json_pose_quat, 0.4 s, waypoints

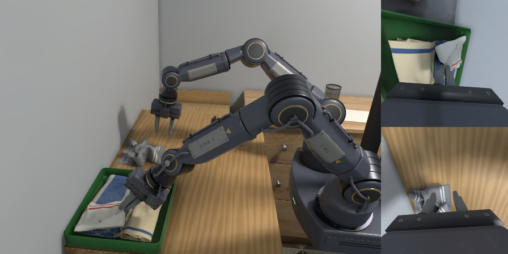R 660 -192 75, 14 0 -99, -99 1 -14, 42. L 681 258 67, 67 -1 -74, 74 -1 67, 3. Base. Camera 418 987 706, 10 -88 -46, -99 -13 2
{"right": {"position": [0.660, -0.192, 0.075], "rotation": [0.048, -0.703, 0.708, -0.047], "gripper": 0.042}, "left": {"position": [0.681, 0.258, 0.067], "rotation": [0.258, 0.664, 0.655, 0.253], "gripper": 0.003}, "base": [0.000, 0.000, 0.000]}

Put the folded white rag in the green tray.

{"left": {"position": [0.673, 0.257, 0.059], "rotation": [0.254, 0.665, 0.656, 0.250], "gripper": 0.005}}
